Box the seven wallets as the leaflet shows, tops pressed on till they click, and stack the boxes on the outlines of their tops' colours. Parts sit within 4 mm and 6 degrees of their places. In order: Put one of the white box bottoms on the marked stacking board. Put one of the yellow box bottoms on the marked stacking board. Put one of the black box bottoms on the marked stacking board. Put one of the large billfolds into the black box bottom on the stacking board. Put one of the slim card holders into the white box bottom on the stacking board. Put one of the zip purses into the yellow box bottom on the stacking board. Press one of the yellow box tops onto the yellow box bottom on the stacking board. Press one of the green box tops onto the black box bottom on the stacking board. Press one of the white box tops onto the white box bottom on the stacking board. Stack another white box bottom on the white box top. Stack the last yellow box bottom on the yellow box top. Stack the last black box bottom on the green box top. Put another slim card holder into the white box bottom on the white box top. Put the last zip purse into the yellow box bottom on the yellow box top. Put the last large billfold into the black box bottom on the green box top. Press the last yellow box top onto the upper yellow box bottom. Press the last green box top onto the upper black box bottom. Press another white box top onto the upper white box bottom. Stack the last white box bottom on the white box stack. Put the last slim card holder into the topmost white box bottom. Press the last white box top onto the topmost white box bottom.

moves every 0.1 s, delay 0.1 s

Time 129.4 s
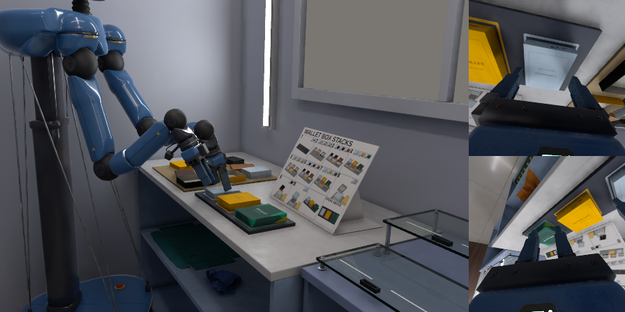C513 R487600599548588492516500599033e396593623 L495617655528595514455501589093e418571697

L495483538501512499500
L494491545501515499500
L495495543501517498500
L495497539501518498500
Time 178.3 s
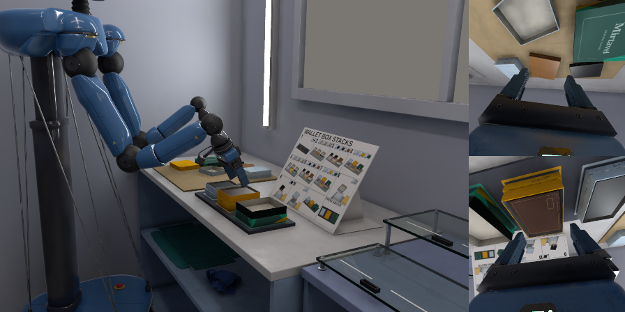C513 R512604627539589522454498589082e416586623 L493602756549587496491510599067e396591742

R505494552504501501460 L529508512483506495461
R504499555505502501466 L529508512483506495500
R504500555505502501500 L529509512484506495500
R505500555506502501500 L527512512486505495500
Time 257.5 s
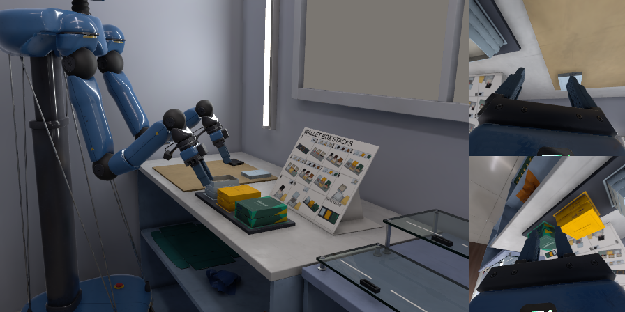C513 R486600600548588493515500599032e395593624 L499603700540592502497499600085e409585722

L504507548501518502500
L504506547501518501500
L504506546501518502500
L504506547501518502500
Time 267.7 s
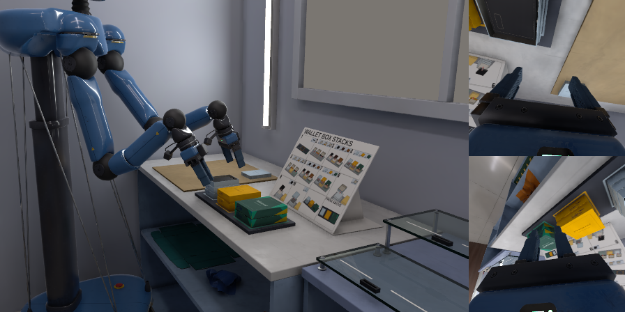C513 R486600600548588493515500599032e395593624 L509603681532593516453501588094e423572708

L522511546502500497500
L523511546502500497500
L523510545
L522510545501500498500
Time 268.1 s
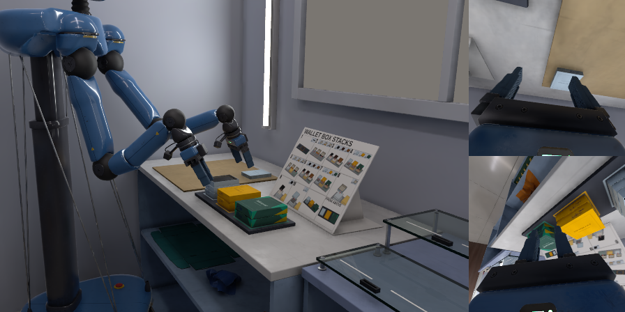C513 R486600600548588493516500599032e395593624 L519608702535592519453500588094e425574717

L521511544502500497500
L519512538
L516511531
L511510522500500499500
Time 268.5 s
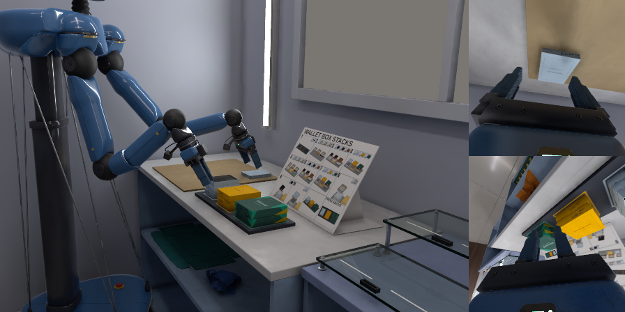C513 R486600600548588493516500599032e395593624 L528613721538590520453500588094e428573725

L506510513
L502507506501500499500
hold
hold
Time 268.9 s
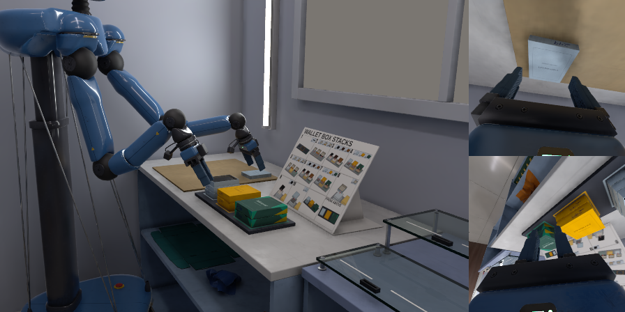C513 R486600600548588493516500599032e395593624 L531617728539590521453500588094e429572728

L500500500
hold
hold
hold
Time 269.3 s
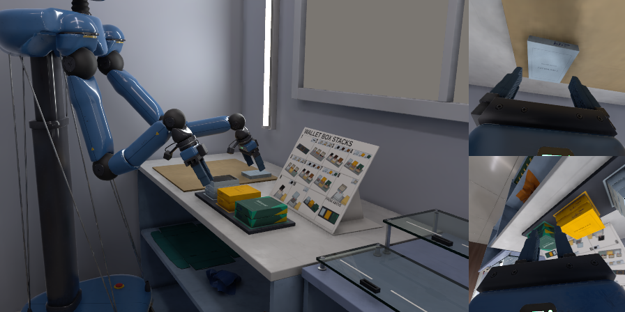C513 R486600600548588493516500599032e395593624 L531617728539590521453499588094e429572728

L500503500
L500508500499501500500
L500513500
L500515500
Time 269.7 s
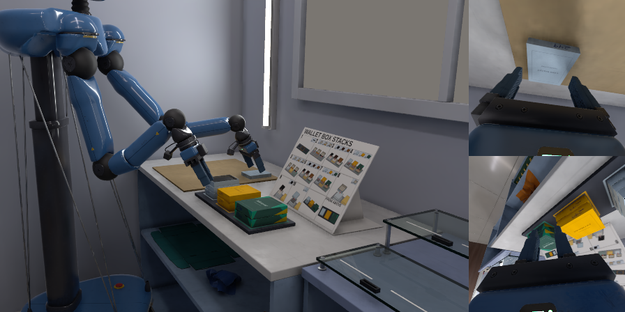C513 R486600600548588493516500599032e395593624 L531620728539590520454500589094e429572728

L499512500
L499507500
L500503500
hold
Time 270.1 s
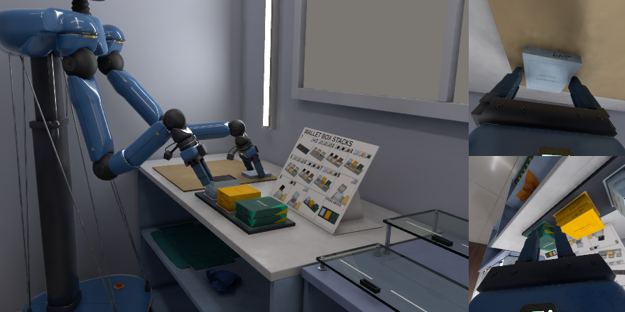C513 R486600600548588493516500599032e395593624 L531625728539590520454500589094e429573728

hold
L500500500500500500483
hold
hold
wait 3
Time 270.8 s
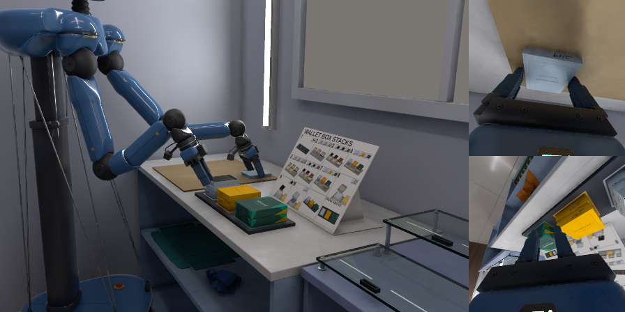C513 R486600600548588493516500599032e395593624 L531625728539590520454500589084e429573728

L499499500
L499494500
L500489500
L500486500
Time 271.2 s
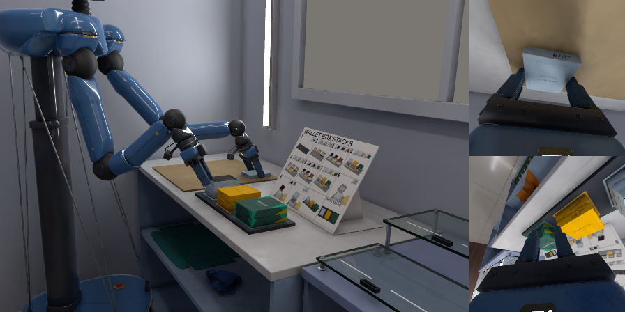C513 R486600600548588493516500599032e395593624 L531624728539590520454500589082e429573728

L500486500
L500491500
hold
hold
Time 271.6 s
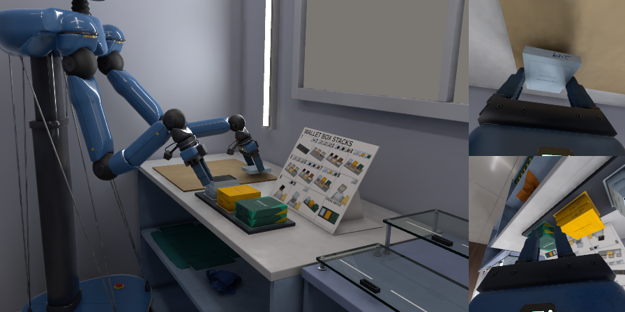C513 R486600600548588493516500599032e395593624 L531619728539590520454500589082e429572728

hold
L497495496
L494490490
L489485478500500501500
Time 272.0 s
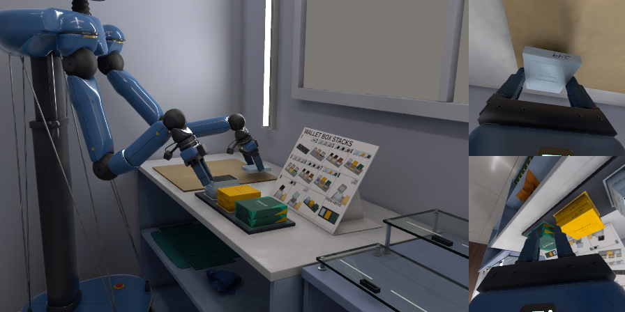C513 R486600600548588493516500599032e395593624 L530617726539590520454500589082e429573728

L484481466501500502500
L480480458501500502500
L478480454501500502500
L478481453502499503500
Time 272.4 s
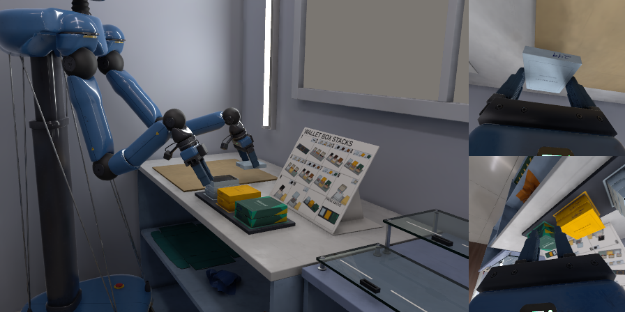C513 R486600600548588493516500599032e395593624 L523609711537591521454498589082e427573722

L478480452502499504500
L478481453501500504500
L477481453501500503500
L477481453501500503500
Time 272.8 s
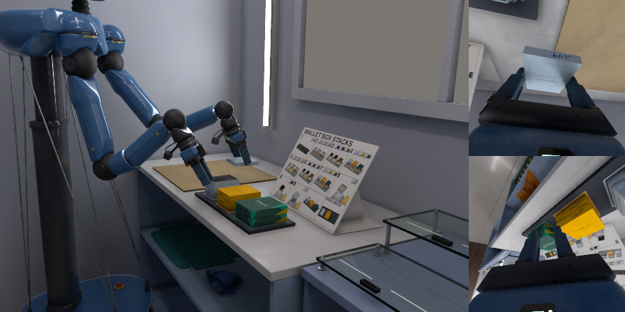C513 R486600600548588493516500599032e395593624 L514601690532592523454494589082e426571711

L477481453501500504500
L478481453502500504500
L478482452
L477487452501500502500
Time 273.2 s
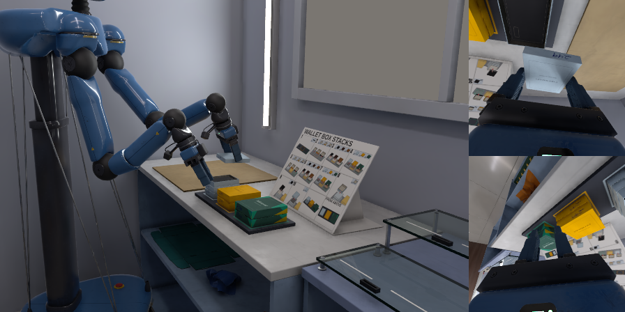C513 R486600600548588493516500599032e395593624 L505593669528593526454490588082e426564699

L478495455
L486513470500500502500
L494530488
L499531498
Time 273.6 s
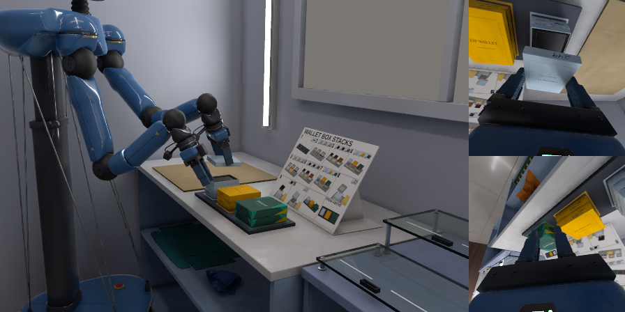C513 R486600599548588493516500599032e395593624 L497595652525593527454487588082e424558689

L500522501
L500511500
L499505500
hold
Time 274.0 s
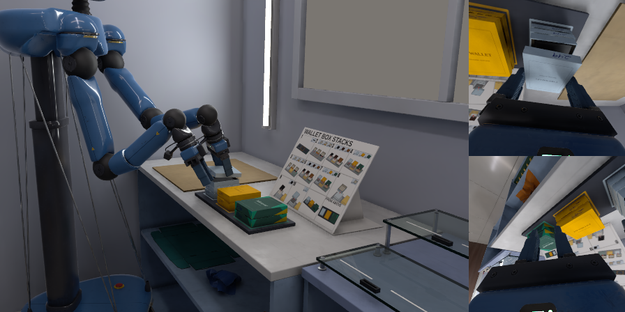C513 R487600600548588493516500599032e395593624 L497603652525593526454488588082e423560690

hold
hold
L500502500
L500505500
L500506500501499500500
